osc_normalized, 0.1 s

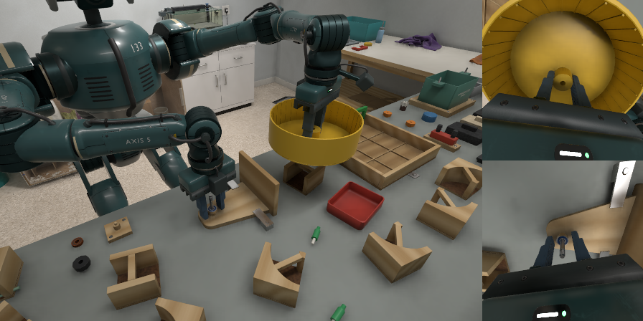R 511 -2 32, 1 0 -100, 1 100 0, 34. L 580 245 161, 0 0 -100, 12 -99 0, 32. Base. Camera 880 -225 477, -61 52 -59, 66 75 -2

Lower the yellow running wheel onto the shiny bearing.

[0.001, 0.001, 0.022, 0.000, 0.000, 0.000, 0.37, 0.000, 0.000, 0.000, 0.000, 0.000, 0.000, 0.63, 0.000, 0.000, 0.000]
